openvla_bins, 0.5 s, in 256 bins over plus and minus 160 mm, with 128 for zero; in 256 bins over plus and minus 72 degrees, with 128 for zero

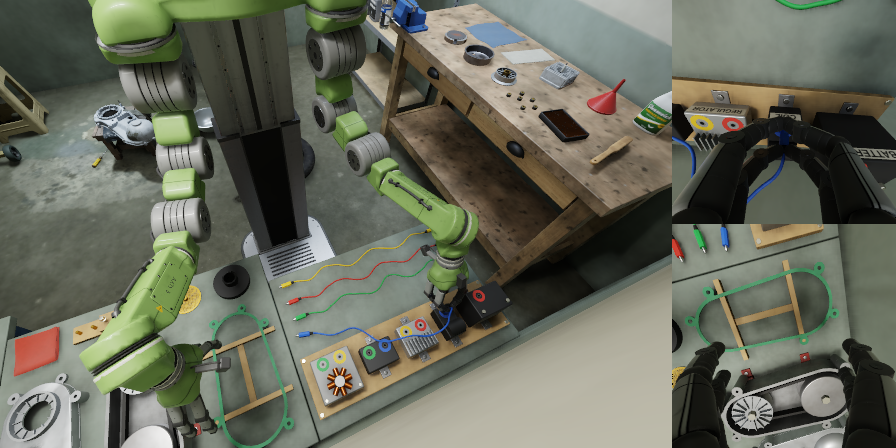R -256 316 586, 5 60 80, 17 79 -59, 126, tips 18 -74 147, 18 74 147, -18 74 147, -18 -74 147. L 280 201 777, 14 78 61, 89 -37 27, 0, tips 18 3 145, 18 -5 145, -18 -7 146, -18 9 146. Base. Camera 830, 3 -56 -83

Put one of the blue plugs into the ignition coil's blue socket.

129 128 128 128 128 128 255 128 128 128 128 128 128 128 128 128 128 128 128 129 125 122 128 128 128 0 128 128 128 128 128 128 128 128 128 128 128 128 128 128 128
